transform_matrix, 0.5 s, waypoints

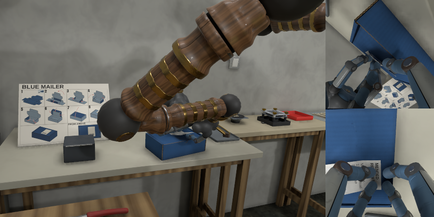R 722 30 87, 0 0 -100, 70 -71 -1, 26, tips 0 -25 175, 22 0 175, 0 21 175, -21 0 175. L 616 30 111, 81 0 -59, -59 0 -81, 20, tips 0 22 181, 146 0 157, 0 -18 179, -146 0 158. Base. Camera -192 643 457, 84 -49 -24, -50 -87 5
right matrix: 0.712 0.702 -0.005 0.722 0.702 -0.712 0.005 0.030 0.000 -0.007 -1.000 0.087; gripper: 0.026; thumb: 0.000 -0.025 0.175; index: 0.022 0.000 0.175; middle: 0.000 0.021 0.175; ring: -0.021 0.000 0.175
left matrix: -0.004 -0.591 0.807 0.616 -1.000 0.003 -0.003 0.030 -0.001 -0.807 -0.591 0.111; gripper: 0.020; thumb: 0.000 0.022 0.181; index: 0.146 0.000 0.157; middle: 0.000 -0.018 0.179; ring: -0.146 0.000 0.158
base: 0.000 0.000 0.000

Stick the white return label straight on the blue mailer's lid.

right matrix: 0.714 0.700 -0.007 0.722 0.700 -0.714 -0.001 0.028 -0.006 -0.004 -1.000 0.083; gripper: 0.055; thumb: 0.000 -0.036 0.181; index: 0.037 0.001 0.181; middle: 0.000 0.039 0.182; ring: -0.034 0.000 0.180
left matrix: -0.006 -0.592 0.806 0.610 -1.000 0.004 -0.005 0.029 0.000 -0.806 -0.592 0.112; gripper: 0.017; thumb: 0.000 0.019 0.179; index: 0.147 0.000 0.157; middle: 0.000 -0.018 0.178; ring: -0.145 0.000 0.158
